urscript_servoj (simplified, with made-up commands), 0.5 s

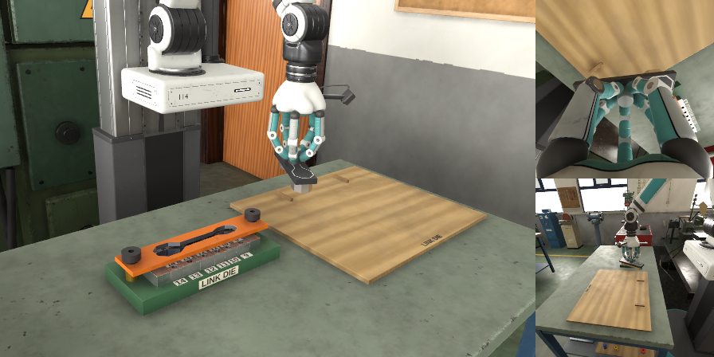R joints 0 17 121 1 42 88, 501 2 147, 0 1 -100, 1 -100 -1, 19, tips 0 -17 145, 17 -6 146, 11 14 146, -10 14 145, -16 -5 145. Torso joints 741. Base. Camera 1150 -684 457, -68 64 -36, 67 74 6
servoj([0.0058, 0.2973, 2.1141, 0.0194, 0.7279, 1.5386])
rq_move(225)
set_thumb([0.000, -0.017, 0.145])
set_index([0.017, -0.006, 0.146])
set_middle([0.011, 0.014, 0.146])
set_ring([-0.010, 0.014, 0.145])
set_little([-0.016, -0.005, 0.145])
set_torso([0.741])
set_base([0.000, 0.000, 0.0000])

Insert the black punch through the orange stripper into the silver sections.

servoj([0.2880, 0.3789, 1.9708, 0.0057, 0.7898, 1.8983])
rq_move(249)
set_thumb([0.000, 0.000, 0.134])
set_index([-0.009, 0.003, 0.127])
set_middle([-0.004, -0.007, 0.128])
set_ring([0.006, -0.007, 0.128])
set_little([0.007, 0.002, 0.129])
set_base([0.000, 0.000, -0.0001])
